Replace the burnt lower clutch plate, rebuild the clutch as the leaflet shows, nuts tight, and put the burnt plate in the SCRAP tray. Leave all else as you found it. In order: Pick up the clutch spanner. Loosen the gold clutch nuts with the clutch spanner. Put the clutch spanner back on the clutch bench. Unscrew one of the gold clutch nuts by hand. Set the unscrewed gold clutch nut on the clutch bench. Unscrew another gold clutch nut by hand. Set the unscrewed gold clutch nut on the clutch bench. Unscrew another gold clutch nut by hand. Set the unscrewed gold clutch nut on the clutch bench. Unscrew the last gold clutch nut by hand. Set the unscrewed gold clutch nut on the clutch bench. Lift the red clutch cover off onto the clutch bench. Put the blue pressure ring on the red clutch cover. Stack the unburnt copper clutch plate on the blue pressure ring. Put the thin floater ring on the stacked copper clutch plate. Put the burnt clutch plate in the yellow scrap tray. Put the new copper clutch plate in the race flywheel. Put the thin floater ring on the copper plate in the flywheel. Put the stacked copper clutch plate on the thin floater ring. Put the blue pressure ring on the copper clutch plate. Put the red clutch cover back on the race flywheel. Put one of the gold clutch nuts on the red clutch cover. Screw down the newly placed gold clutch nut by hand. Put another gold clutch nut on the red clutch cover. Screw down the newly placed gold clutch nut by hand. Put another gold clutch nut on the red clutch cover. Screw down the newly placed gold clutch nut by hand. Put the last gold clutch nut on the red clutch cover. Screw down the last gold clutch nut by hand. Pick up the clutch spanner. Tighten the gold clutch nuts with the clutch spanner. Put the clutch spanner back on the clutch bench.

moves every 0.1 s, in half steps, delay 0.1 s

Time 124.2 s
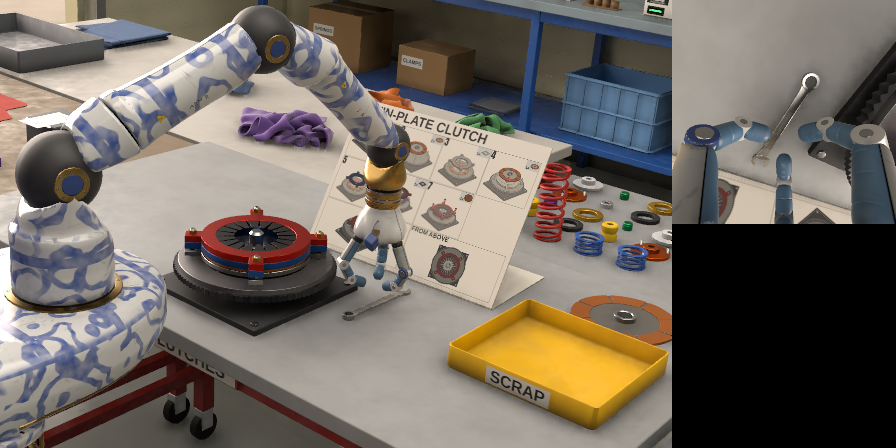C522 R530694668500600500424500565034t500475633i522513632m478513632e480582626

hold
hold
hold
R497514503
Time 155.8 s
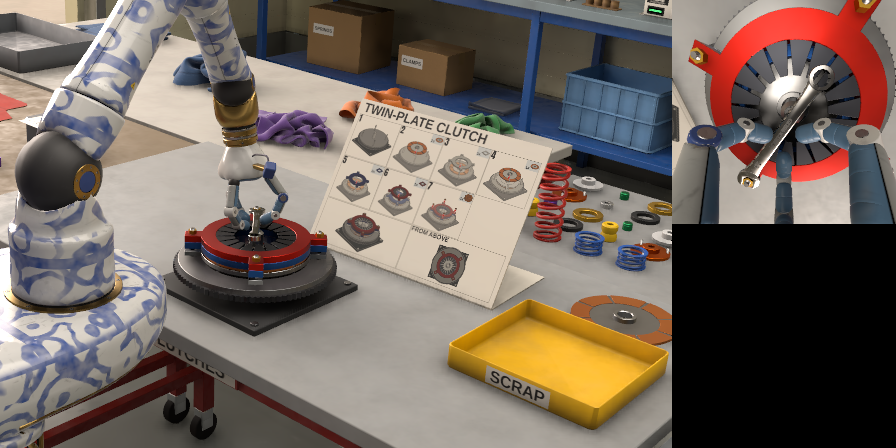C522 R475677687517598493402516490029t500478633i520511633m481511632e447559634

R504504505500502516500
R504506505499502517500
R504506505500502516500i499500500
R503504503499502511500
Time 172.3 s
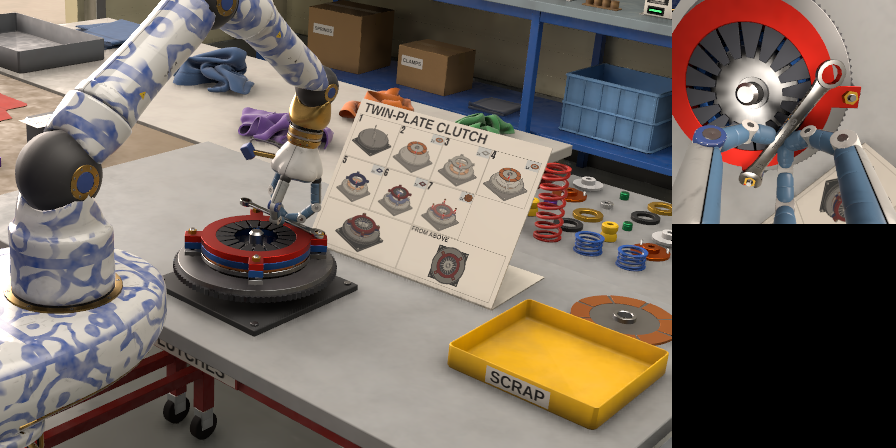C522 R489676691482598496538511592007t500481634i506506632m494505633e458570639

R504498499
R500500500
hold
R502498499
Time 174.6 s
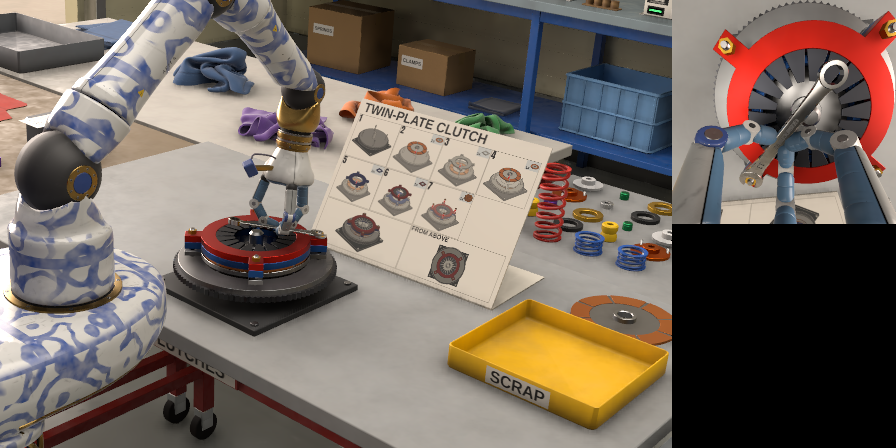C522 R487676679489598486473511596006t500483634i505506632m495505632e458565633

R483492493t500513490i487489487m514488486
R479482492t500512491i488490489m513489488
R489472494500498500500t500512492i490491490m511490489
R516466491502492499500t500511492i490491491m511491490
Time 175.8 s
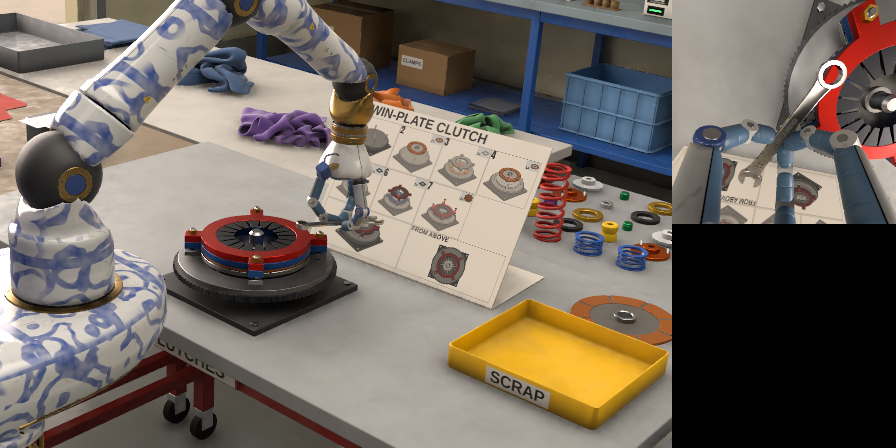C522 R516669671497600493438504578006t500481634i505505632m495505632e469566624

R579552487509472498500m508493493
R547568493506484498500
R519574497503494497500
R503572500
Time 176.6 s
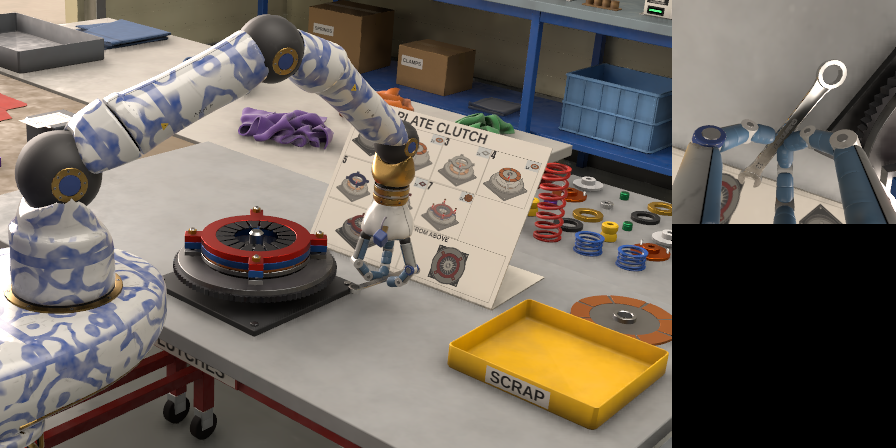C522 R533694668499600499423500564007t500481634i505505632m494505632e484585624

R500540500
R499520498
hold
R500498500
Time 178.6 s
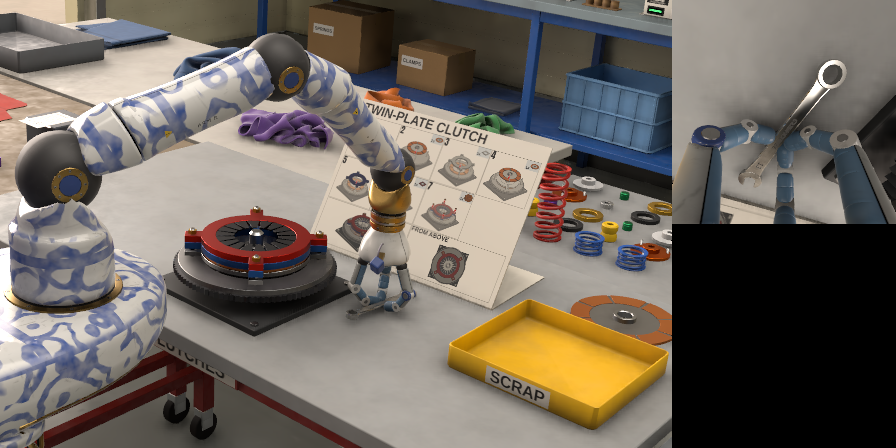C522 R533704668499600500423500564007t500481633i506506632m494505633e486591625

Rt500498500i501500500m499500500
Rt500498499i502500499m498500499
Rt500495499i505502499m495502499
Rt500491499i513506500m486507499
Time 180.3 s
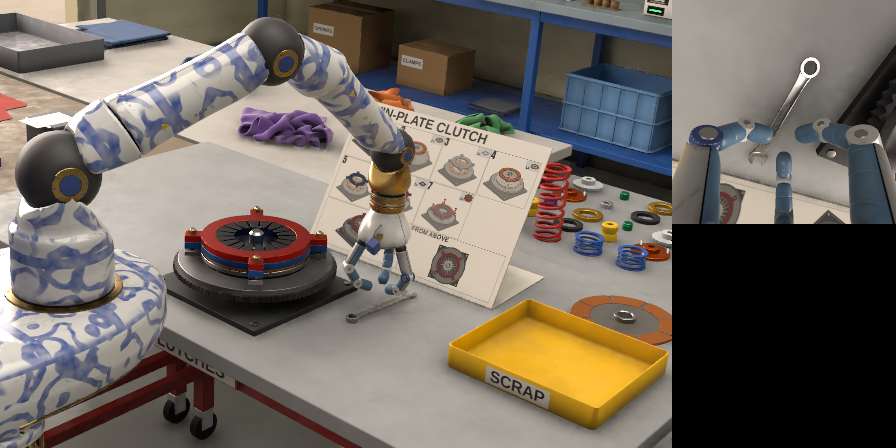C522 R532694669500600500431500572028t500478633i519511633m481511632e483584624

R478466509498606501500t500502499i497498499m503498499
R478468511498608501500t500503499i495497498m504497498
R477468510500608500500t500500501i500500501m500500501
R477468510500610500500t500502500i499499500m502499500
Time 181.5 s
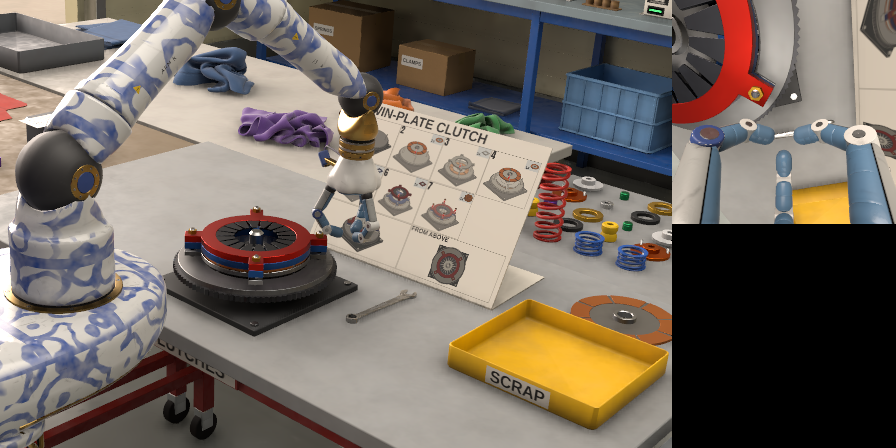C522 R517675676500600501600500501024t500480632i517510633m482510633e459570638

R481490509500608500500
R480492507500610500500
R478492509498610501500
R480494510498610501500e461510529
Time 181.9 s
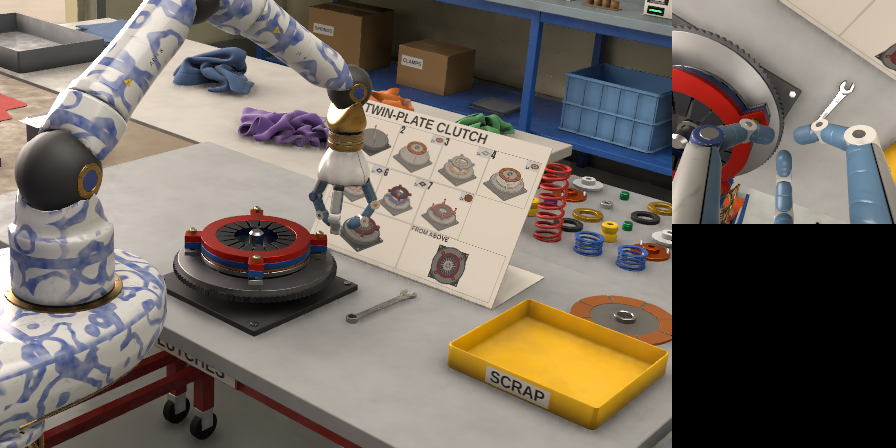C522 R513672678500600501570500429024t500480632i517510633m482510633e451569643

R480494510498608501500
R480496510497608500500
R480496510499602498500
R481498509500592500500
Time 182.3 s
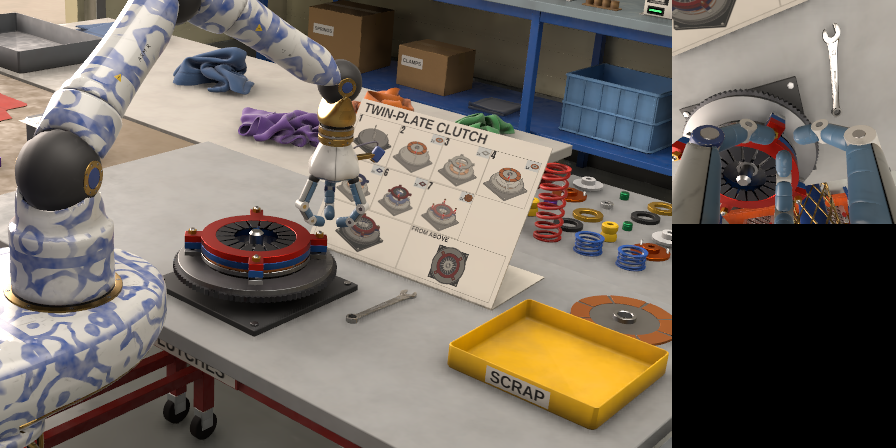C522 R508671680500600500499500400024t500480632i517510633m482510633e443571648

R484498506500570500500
R490500504498546501500
R494500502498522501500
R500500500500506500500
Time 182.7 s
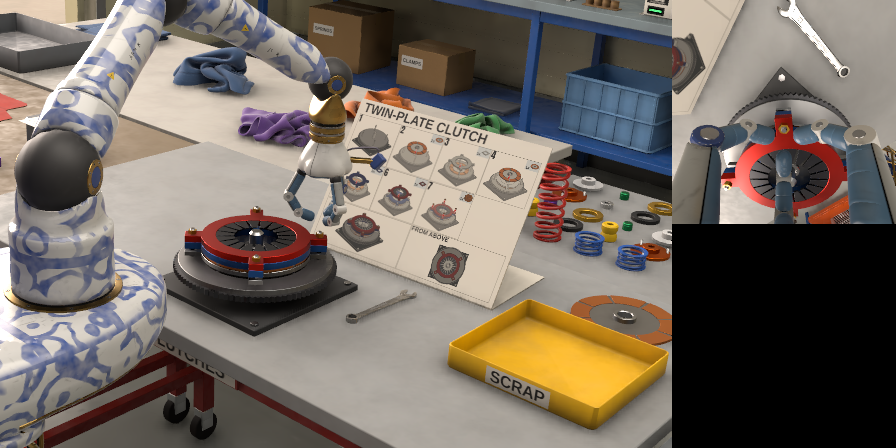C522 R505671682500600500448500414024t500480632i517510633m482510633e438573651

hold
hold
hold
R499510498
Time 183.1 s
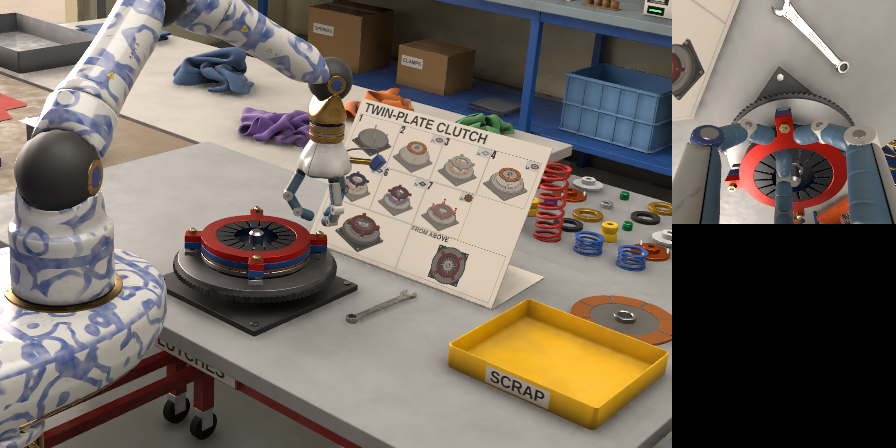C522 R505671682500600500446500416024t500480632i517510633m482510633e438573651

R500520497
R500526497
R502524499
R500522500
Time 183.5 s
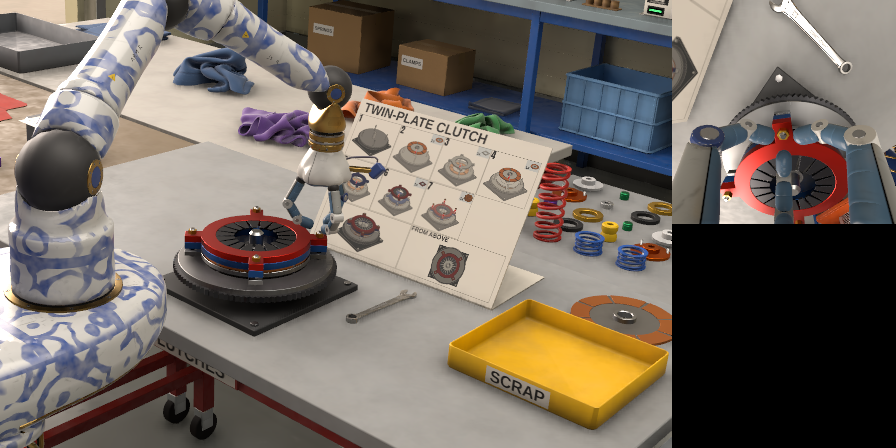C522 R505675681500600500446500416024t500480632i517510633m482510633e439574652

R500518500t500503500i498498500m502499500
R500510500t500505500i496497500m504498500
Rm504498500
Rt500504500i496498500m504498500
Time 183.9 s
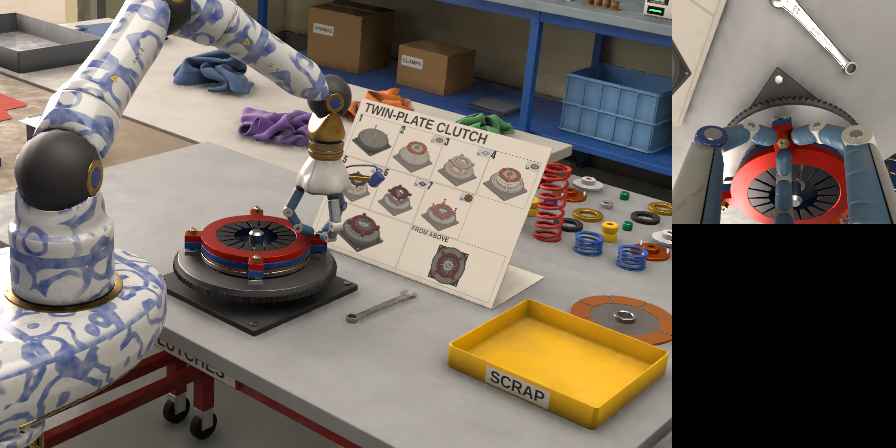C522 R505678682500600500446500416018t500484632i515508633m485509633e440576653

Rt500504500i496498500m504497500
Ri496498500m504497500
Rt500504500i496498500m502499500
Rt500499500i495497500m500500499
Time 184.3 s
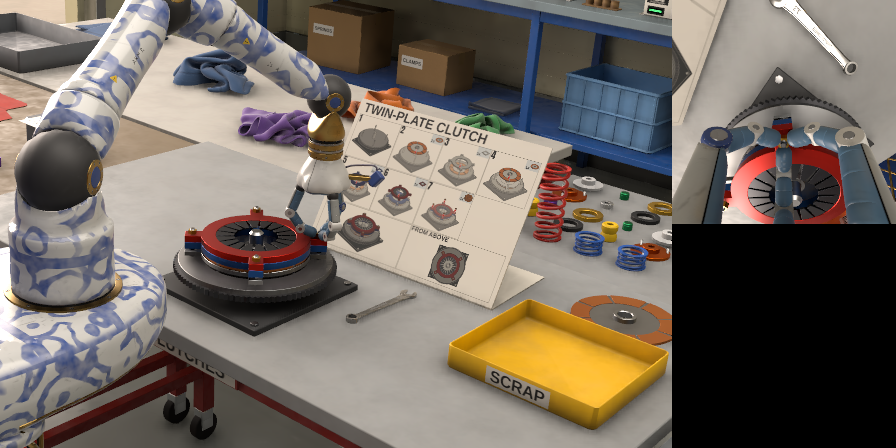C522 R505678682500600500446500416010t500488633i511506633m488507633e440576653

Rt500501499i498499498m503498498
Rt500503498i496498496m506496496
R500502500500492500500t500504497m507496496
R500500500500450500500i496498497
R500500500500404500500t500503498m505497497
R500500500500382500500t500504498i496497497m506497496
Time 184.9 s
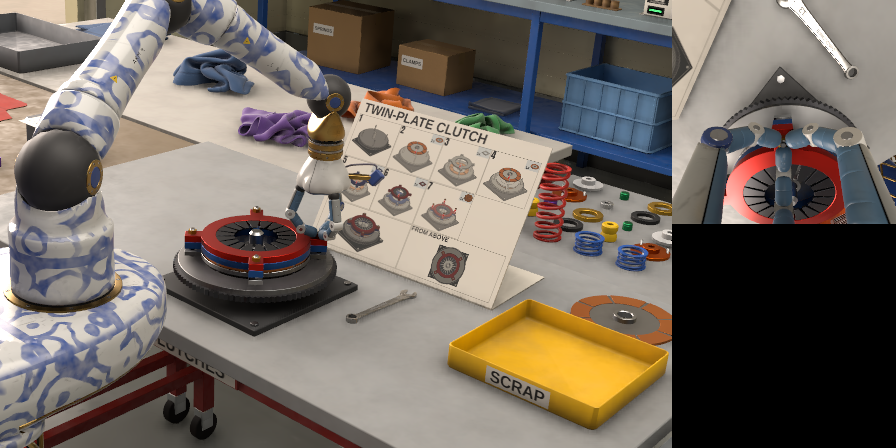C522 R505678681500600500458500409008t500488632i509506632m489506633e440575652

R500500500500378500500i495497497m507497496
R499500498501376502500t500505497i494497496m507496495
R499500498501376502500
R499502498501376502500e521488479
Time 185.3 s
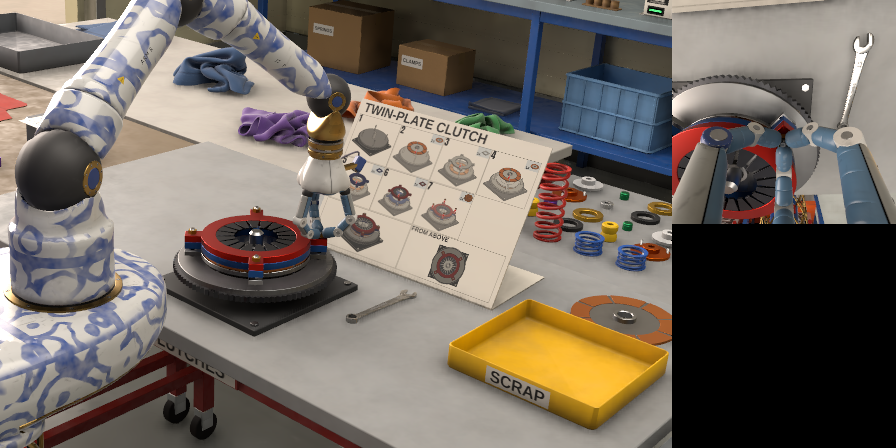C522 R505678682500600500543500410008t500488632i510505632m489506632e446571647

R499502498501378502500m506496496
R499502498501378502500
R499502498501378502500
R499502498500376500500
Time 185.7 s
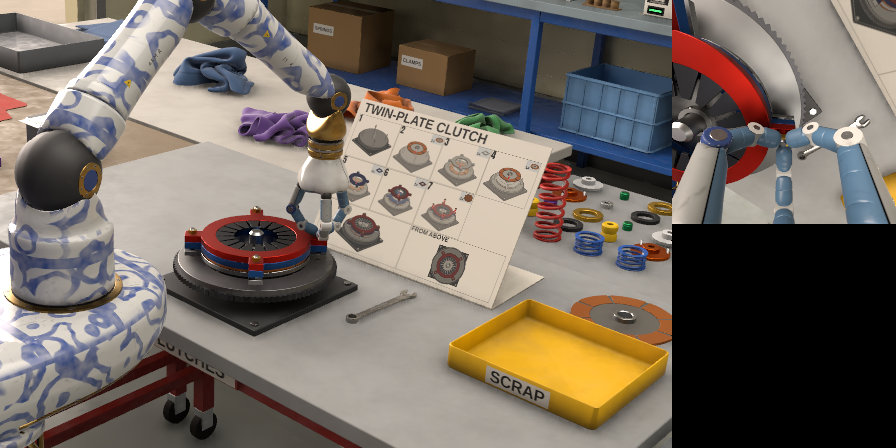C522 R505678682500600500597500478008t500488632i510505632m490506632e451569642

R500502497500376500500
R500502497501376502500
R500502497501378502500
R500502497501378502500
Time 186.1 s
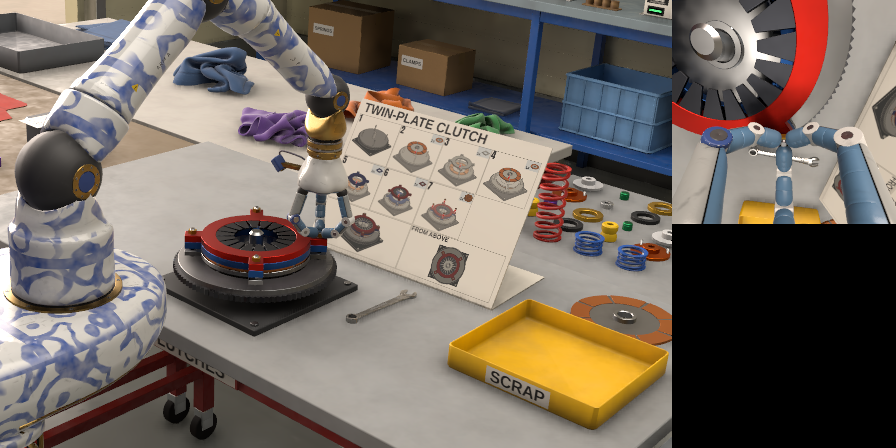C522 R505678682501600500578500563008t500488632i510505632m490506632e456567637

R500502497500378500500
R502502499500378500500
R502502499500378500500
R502502499500376503500
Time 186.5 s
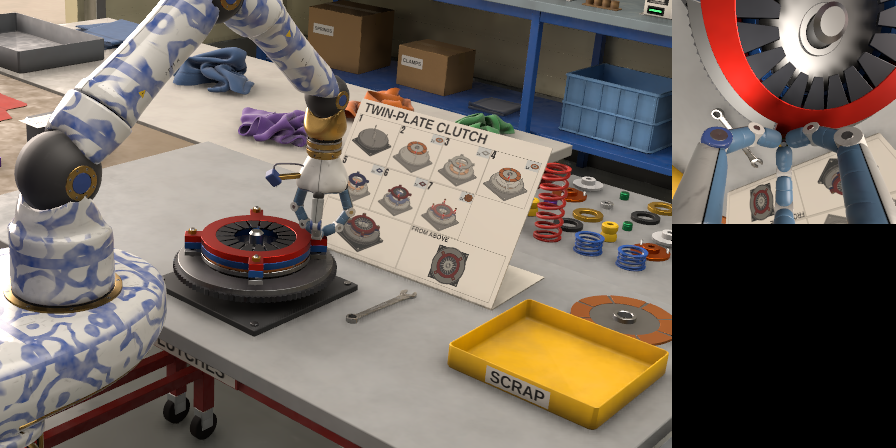C522 R505678682501600500500500600008t500488632i510505632m490506632e462566632

R500502500500376503500
R500502500501378502500
R500502500502378499500
R500502500500376500500
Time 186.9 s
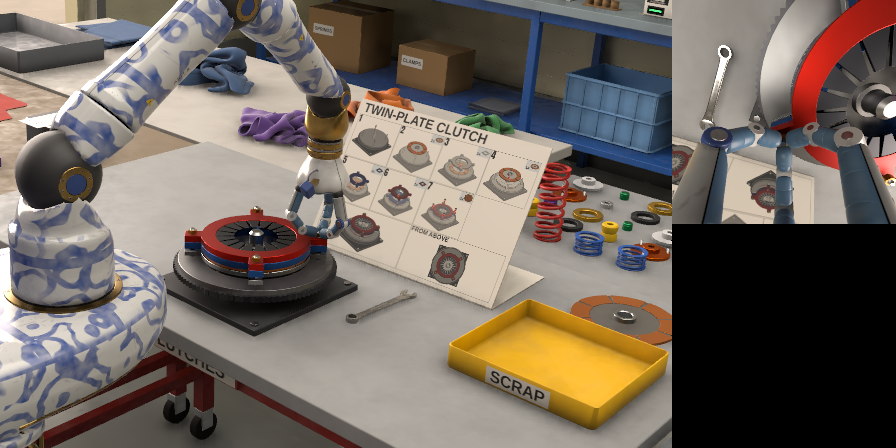C522 R505678681500600500422500563008t500488632i510506632m490506632e468567627

R500502500500376500500
R500502500501378502500
R500502500501378502500t500503498i495497496m504496497e525512480
R500502500501376502500t500501499i498499499m501499499
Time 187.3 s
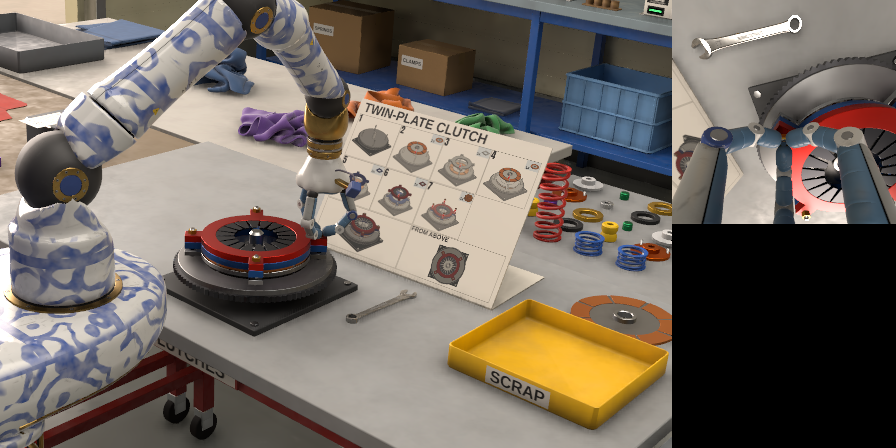C522 R505678681500600500402500478008t500488632i510506632m489506632e474569621

R498502501500384500500t500499500i501500500m499500500
R498502501500426500500t500499500i501501500m499501500
Rt500498500i502501500m498501500
Rt500497500i502501500m498502500
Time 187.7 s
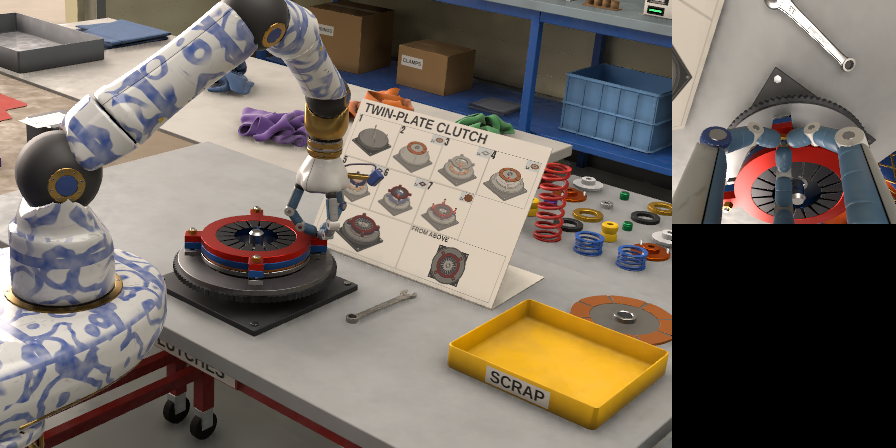C522 R505678681500600500445500417010t500487632i511506632m488506632e478572618

R500500500t500494500i506503500m495503500
Rt500494500i507504500m495503500
Ri505503500
R500500500
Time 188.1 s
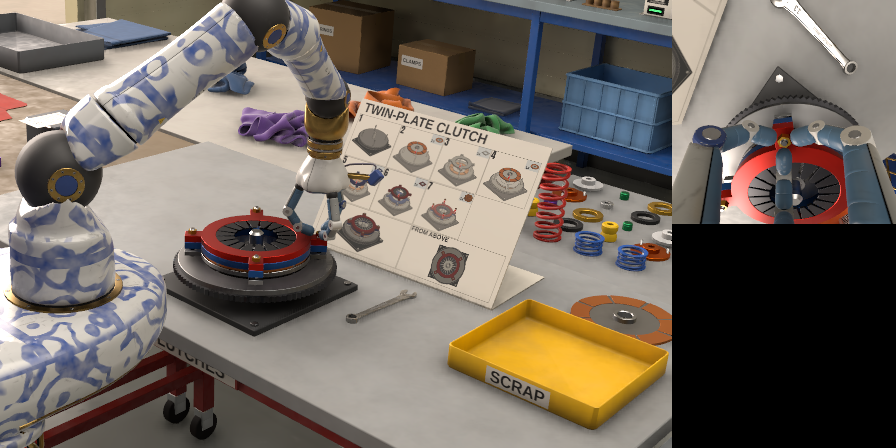C522 R505678681500600500446500416021t500481632i516509632m484509632e478572618

Rt500500501
R500500500500508500500t500500501
R499500498500548500500
R499500498500594500500
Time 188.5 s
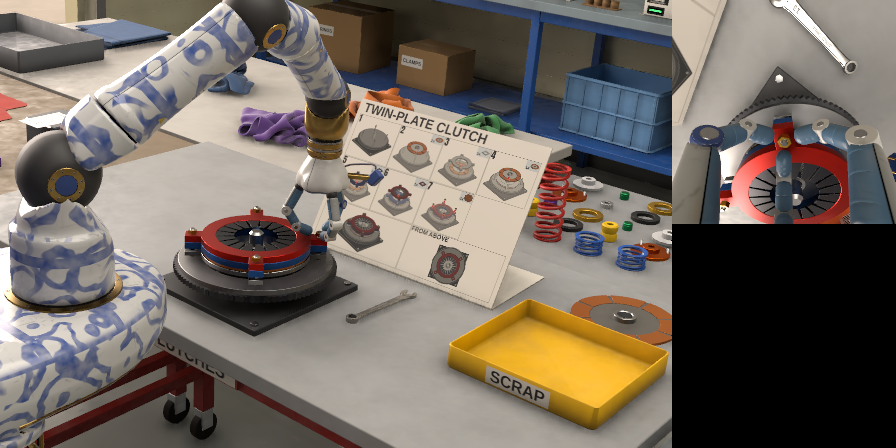C522 R505678681500600500444500417025t500480633i518511632m482510632e478572618

R499500498500618500500
R500500500500624500500
R500500500498624501500
R500498500497622500500
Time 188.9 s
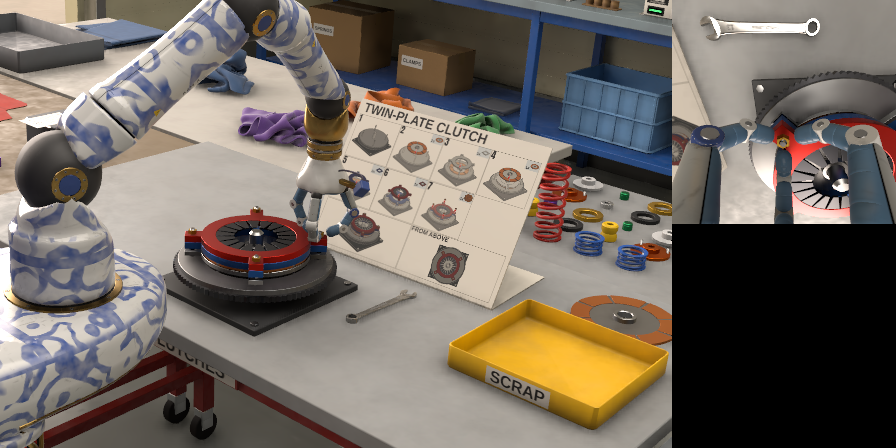C522 R505678681500600500402500480025t500480633i518511632m482510632e473569622

R500498500497622500500
R500500500499624498500
R502500499500622500500
R502500499500622500500
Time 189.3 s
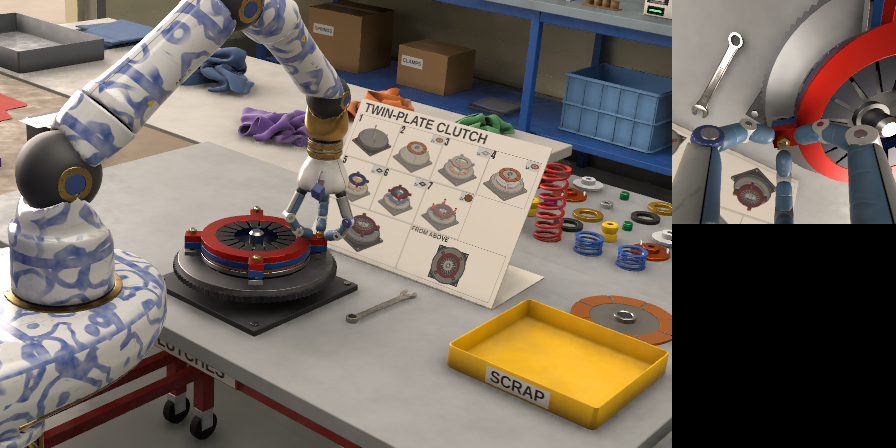C522 R505678681500600500423500564025t500480633i518511632m482510632e468567627

R500500500497622500500
R500500500497622500500
R500500500500624500500
R500500500500624500500
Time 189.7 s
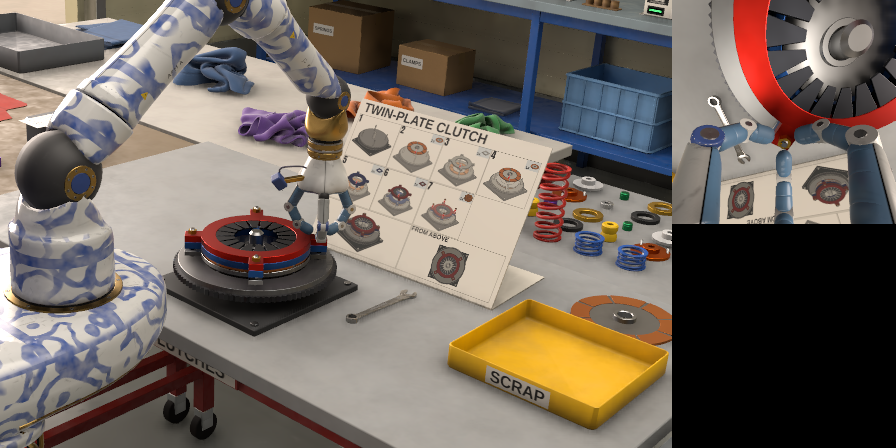C522 R505678681500600500502500600025t500480633i518511632m482510632e462567632

R500500500497622500500
R500500500497622500500
R500500500499622498500
R502500499500624500500
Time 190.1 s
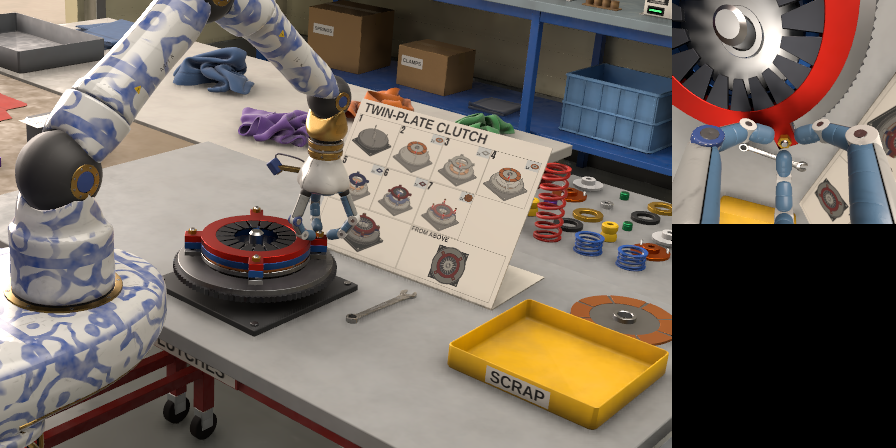C522 R505678681500600500579500561025t500480633i518511632m482510632e457567637

R500500500500624500500
R500500500499622498500
R500500500499622498500
R500500500499622498500e467514529
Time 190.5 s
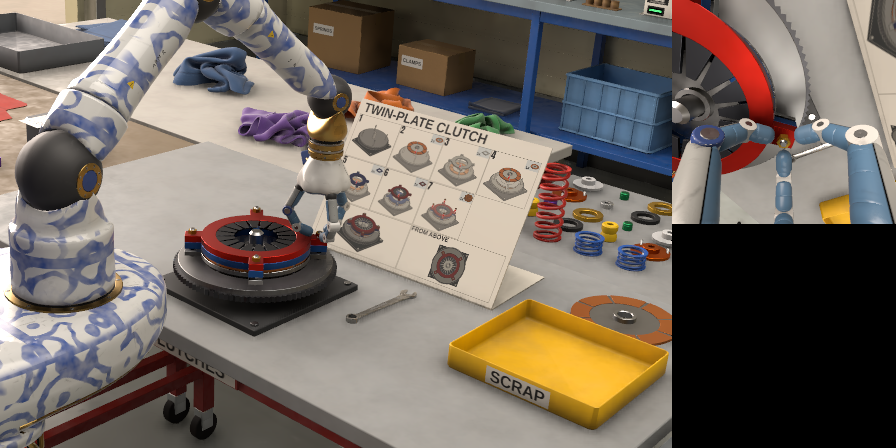C522 R505678681500600500597500476025t500480633i518511632m482510632e451569642

R500498500499622498500
R500500500499622498500t500503500i498499500m502499500
R502500499500622500500t500505500i496498500m504498500
R500500500500624500500t500505500
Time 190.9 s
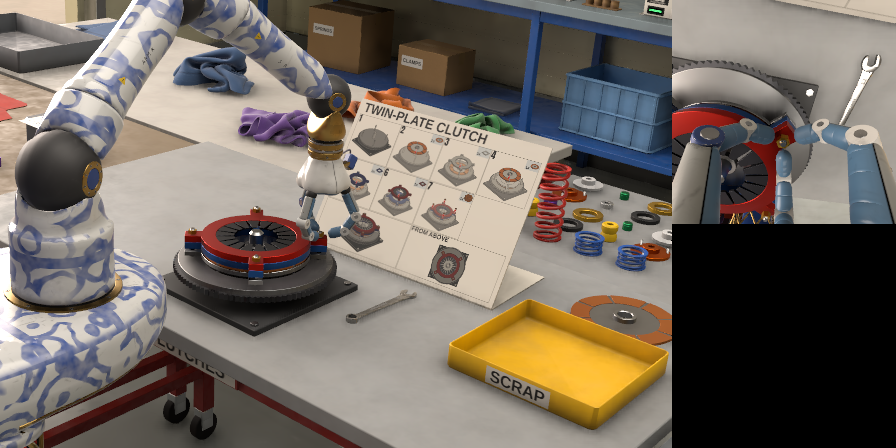C522 R505678682500600500542500409024t500480633i518511632m483510632e445572648

R500500500499624498500t500504500i496497500m504498500
R500500500499616498500t500504500i496497500m504497500
R502500499500574500500t500504500i496497500m504497500
Rt500499500i496498500m499500500
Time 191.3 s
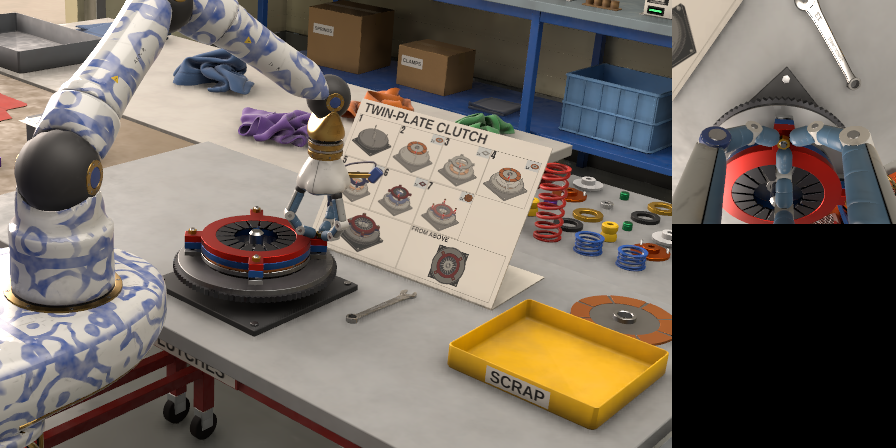C522 R505678682500600500456500410013t500486633i513508632m487508633e440575652

Ri496498500m499501499
Rt500502498i498499498m504498497
R500500500500492500500t500505497i496498496m507496496
R500500500500450500500t500504499i498499498m505497498
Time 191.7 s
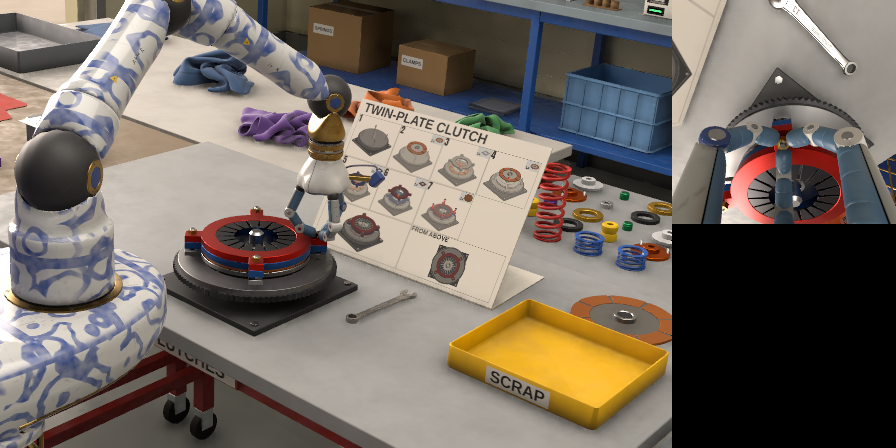C522 R505678681500600501446500416011t500486633i510506633m487508633e440576653

R500500500500404500500t500503499i497498498m505497498
R500500500500382500500t500503498m506497497
R500498500500378500500t500504497i496498497
R499500498500376500500t500505497i495498497m507497496
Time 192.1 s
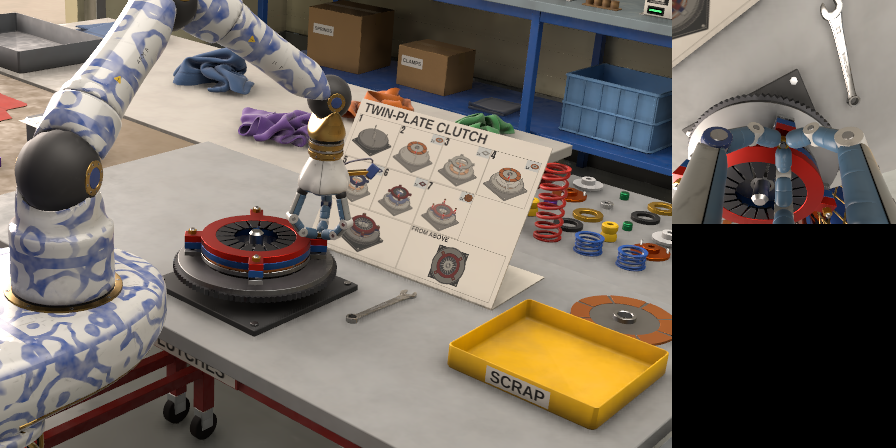C522 R505678682500600500500500400009t500487632i510506632m488506632e443573650

R499500498501376502500i494497496e523486480
R499500498501378502500m507496495
R499500498501376502500
R500500497501376502500t500505497
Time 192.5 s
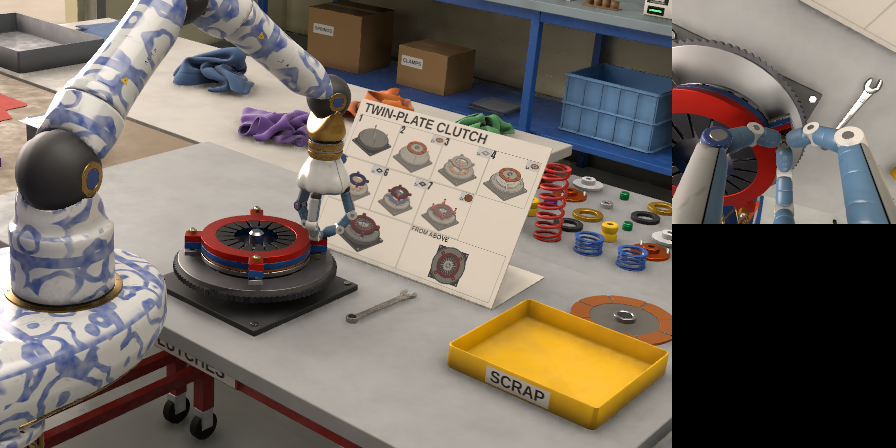C522 R505678682500600500578500437008t500488632i510505632m489507632e448570645

R500500497501376502500
R500500497501378502500
R500500497501378502500
R502500499501376502500
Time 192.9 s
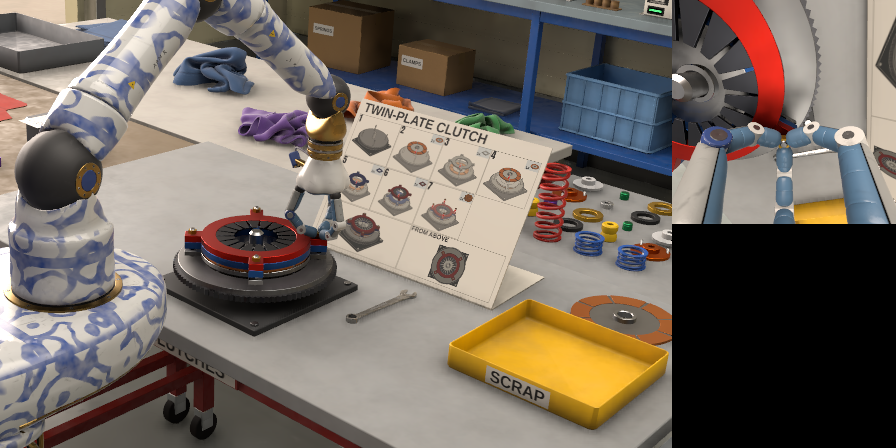C522 R505678682500600500598500522008t500488632i511505632m490507632e454568640

R502500499500378500500
R500500497500378500500
R500500497501378502500
R502500499501376502500
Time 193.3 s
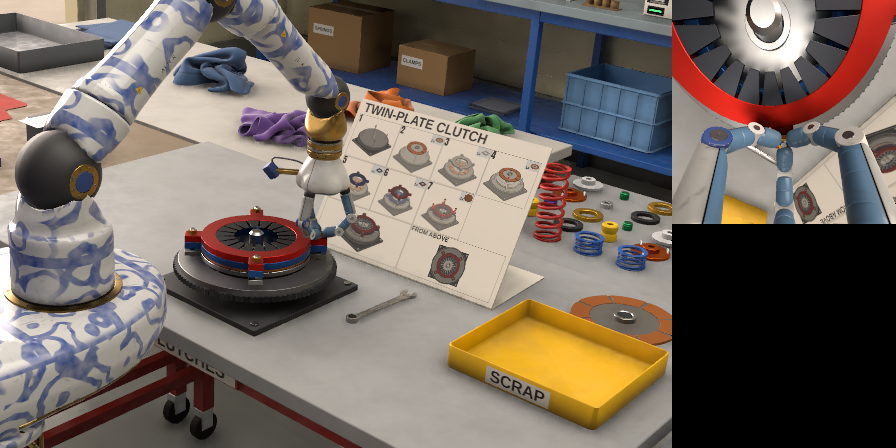C522 R505678682501600500544500590008t500488632i511506632m490507632e459567635

R502500499501378502500
R500500500501378502500
R500500500501376502500
R500500500500376500500
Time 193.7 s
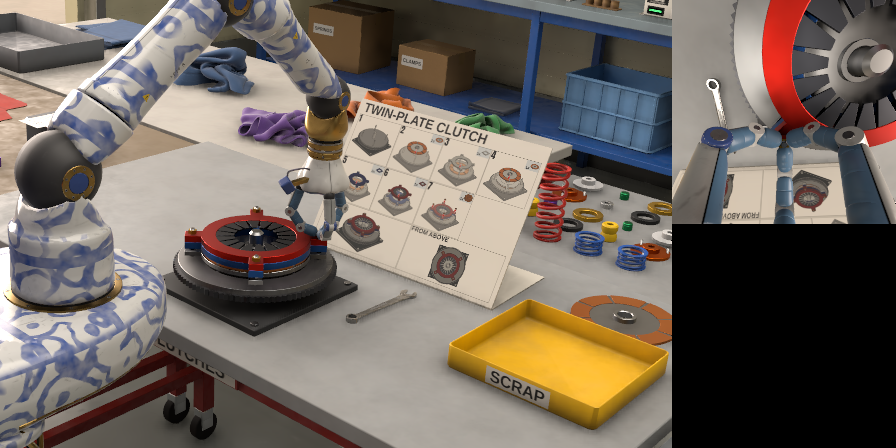C522 R505678681500600500457500590008t500488632i511506632m490507632e465567629

R500500500500378500500
R500502500501378502500
R500502500501376502500
R499500498501378502500
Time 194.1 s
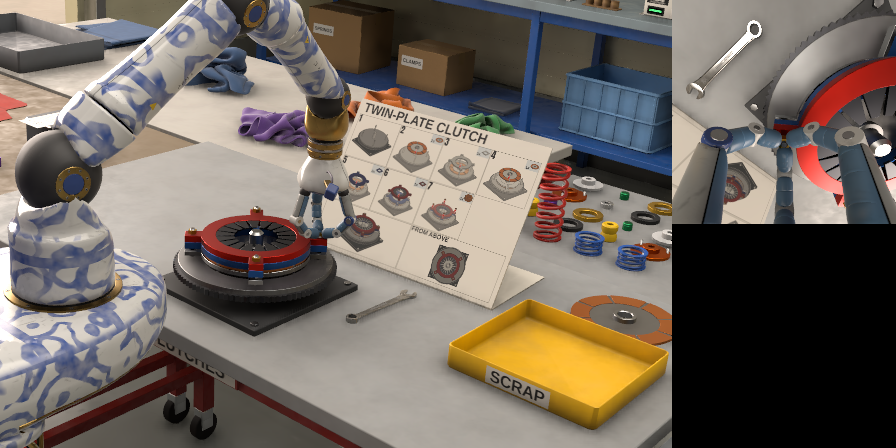C522 R505678681500600500403500522008t500488632i511506632m489507632e471569624

R499500498503378500500t500504498i495498497m505497497e521510479
R500500500503376500500t500501499i498499499m502499499
R500500500500384500500t500499500i501500500m500501500
R500500500500428500500t500499500i501501500m499501500
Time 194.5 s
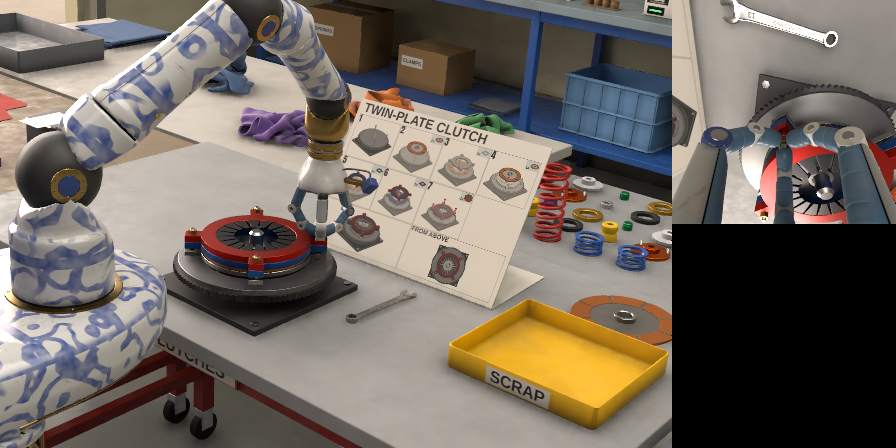C522 R505678681500600500422500438009t500488632i510506632m489507632e476571619

R499502498500480500500t500498500i502501500m499501500
R499502498500546500500t500498500i502501500m498501500
R500500500500596500500t500494500i505503500m495503500
R500498500500618500500t500494500m495502500
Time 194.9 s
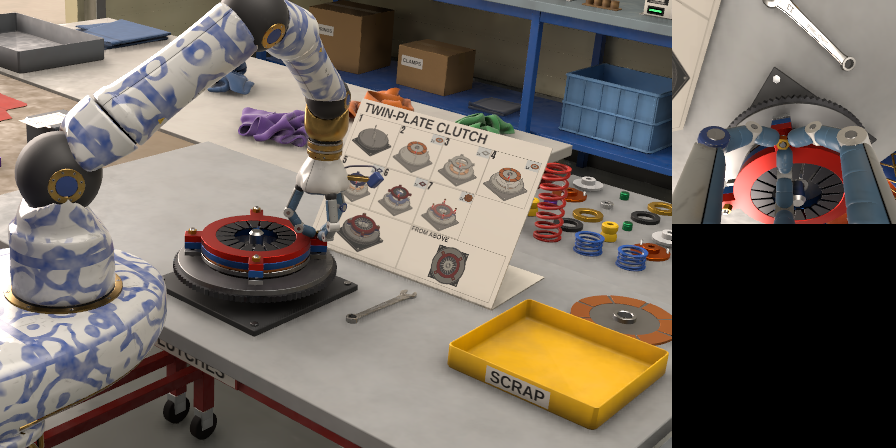C522 R505679681500600500435500424013t500485632i513507632m487508632e477572619

R500498500500622500500t500496500
R500500500499624498500i502502501
R500500500499624498500
R498500501498622501500
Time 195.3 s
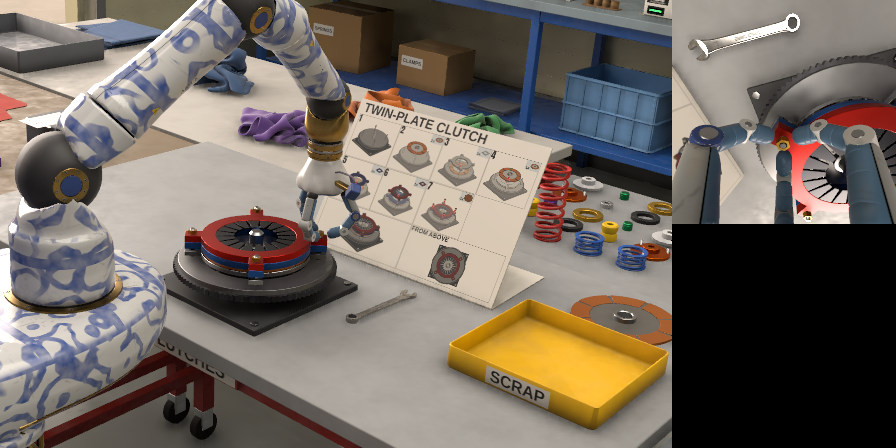C522 R505678681500600500400500502024t500480632i517509632m483510632e472569623

R500500500498622501500
R501498502499624498500
R500498500499624498500
R500498500500622500500
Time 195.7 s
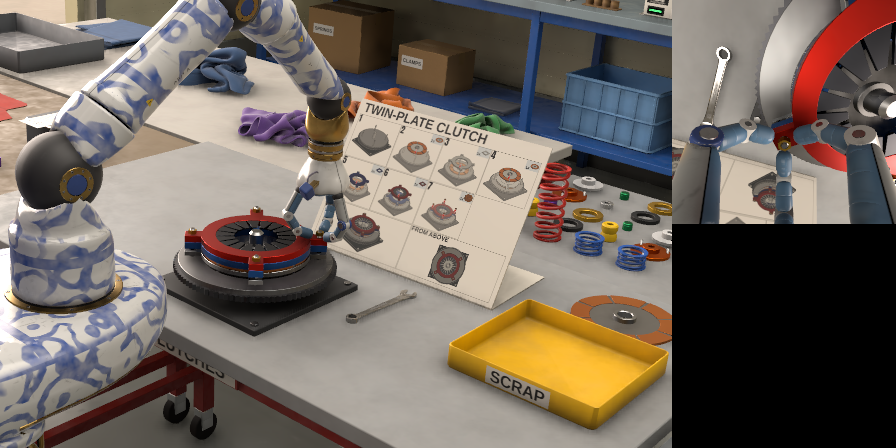C522 R505678681500600500439500580024t500480632i517510633m483510632e466567628

R502500499498622501500
R500500500497622500500
R500500500499622498500
R500500500499622498500
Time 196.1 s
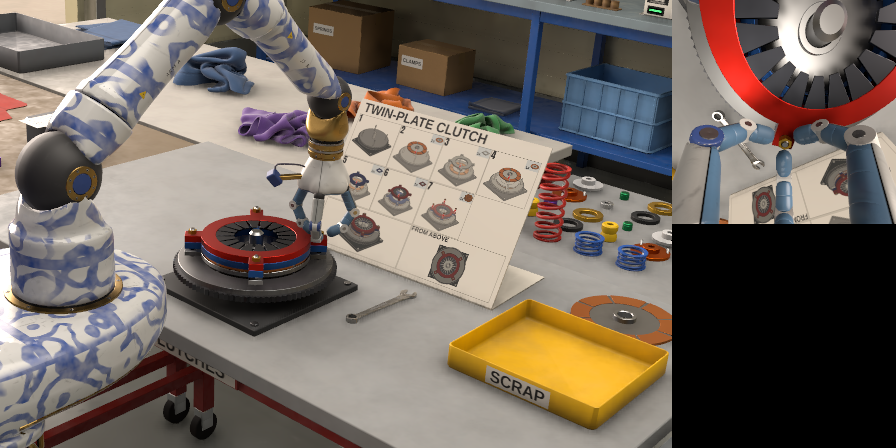C522 R505678681500600500524500597024t500480632i517510633m483510632e461567633

R500500500500624500500
R500500500500622500500
R502500499499622498500
R500500500499624498500
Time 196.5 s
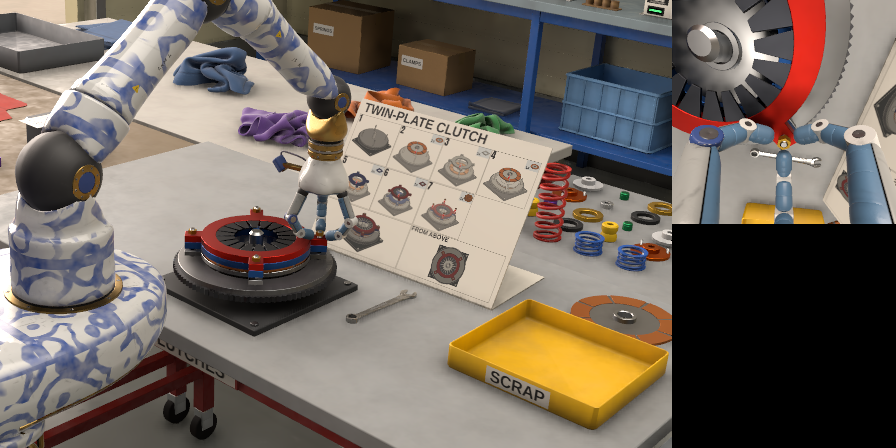C522 R505678681500600500591500542024t500480632i517510633m483510632e455568638

R500500500499622498500
R500500500500622500500
R500498500500622500500
R500498500499624498500e468514528
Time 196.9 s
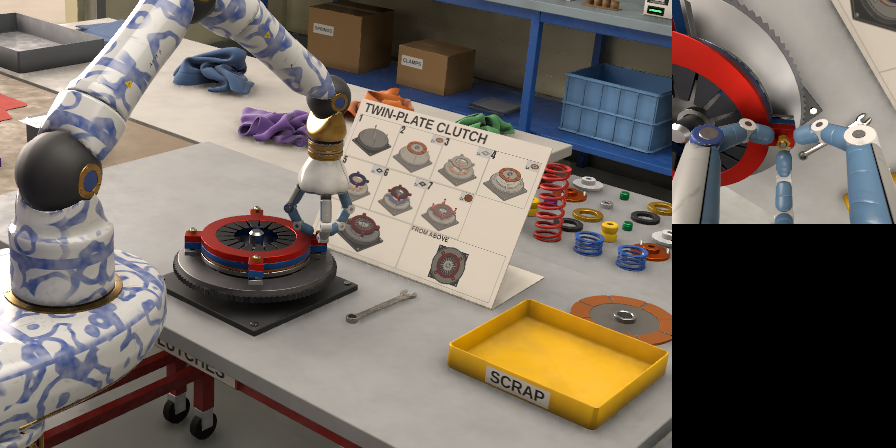C522 R505678681500600500589500455024t500480632i517510633m483510632e450570643

R500500500499622498500t500503500i498498500m502499500
R500500500499622498500t500505500i496497500m504498500
R500500497500624500500t500505500i496497500
R502500499500624500500t500504500i495497500m504498500
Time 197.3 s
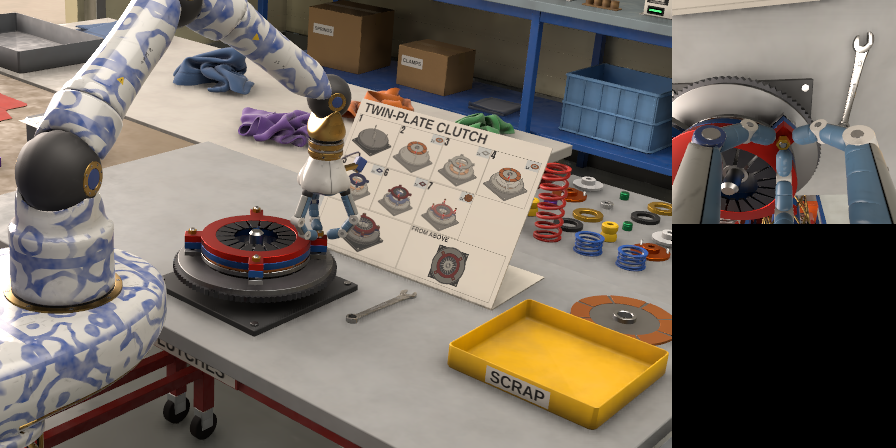C522 R505678682500600500521500402020t500482632i516509633m484509632e444573649

R500500500500614500500t500504500i495498500m504497500
R500500500499572498500t500499500i495498500m502499500
R500500500497528500500i495497500m499500500
Rt500501499i498499498m502499498
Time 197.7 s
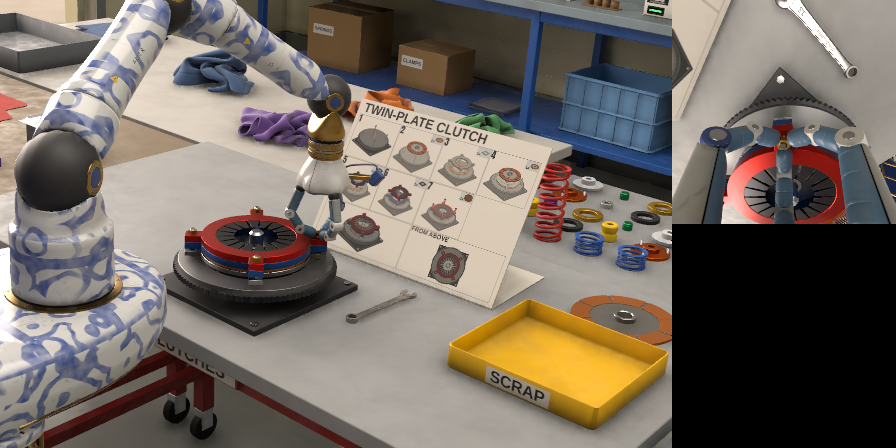C522 R505678682500600500448500415011t500486633i511506633m487508633e440576653

Rt500504498i496498496m505497497
Rt500506497i494496494m508495495
R500500500502492499500t500503498i495497496m506496496
R500498500503450500500m505497497
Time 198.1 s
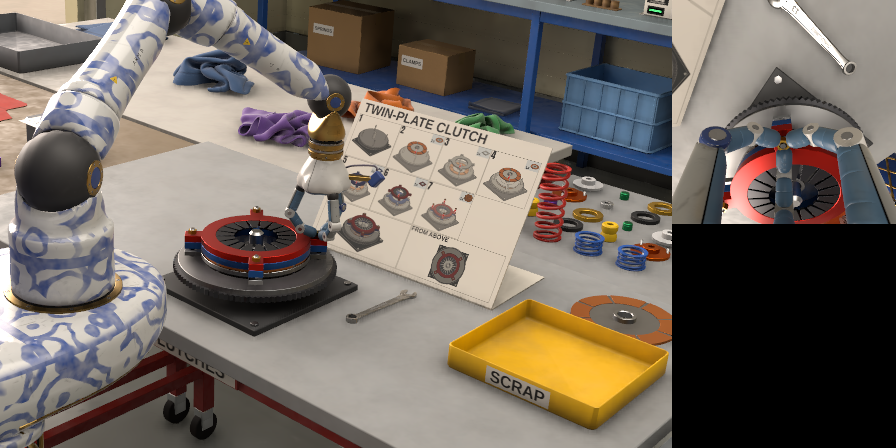C522 R505678681500600499446499416009t500487631i510506632m488507632e440576653

R500498500501404502500t500502499e517486485
R500500500500382500500t500503499
R500498500500376500500t500504498m506497496
R500498500500376500500i494497496m507497496
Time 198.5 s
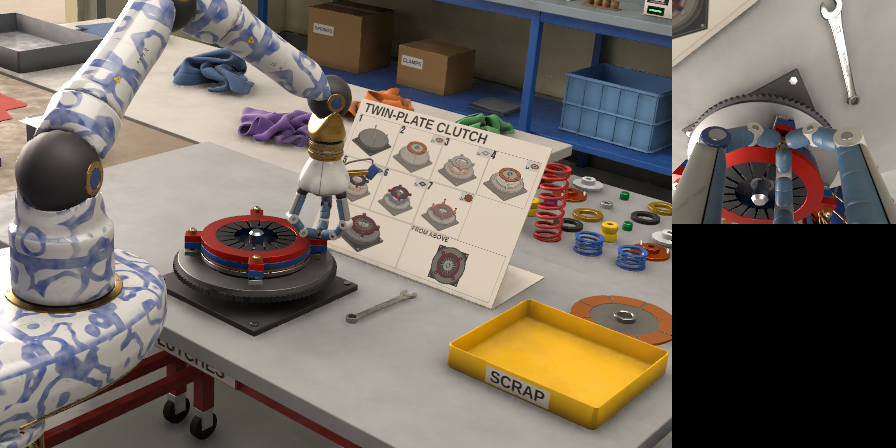C522 R505678682500600500500500400009t500487632i509506632m488507632e442574650

R500500500501376502500
R499500498501378502500
R499498498501378502500
R499498498501378502500
